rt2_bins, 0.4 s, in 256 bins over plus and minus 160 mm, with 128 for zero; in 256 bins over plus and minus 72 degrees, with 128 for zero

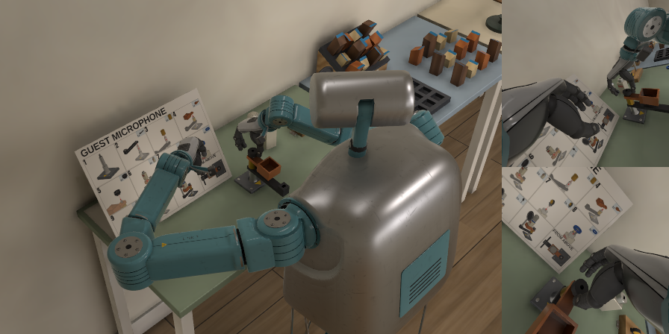R 537 -108 124, 1 -1 -100, 100 6 1, 45, tips 8 15 124, 24 75 125, 6 75 125. L 507 98 223, 9 -45 -89, -75 56 -36, 37, tips 15 -20 125, 24 -73 125, 6 -73 125. Base. Camera -507 873 1379, 53 -50 -68, -69 -73 0

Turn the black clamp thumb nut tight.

0 150 134 128 128 128 139 141 132 130 128 128 128 128 128 128 128 128 128 128 128 128 128 157 128 128 128 128 128 128 128 128 128 128 128 128
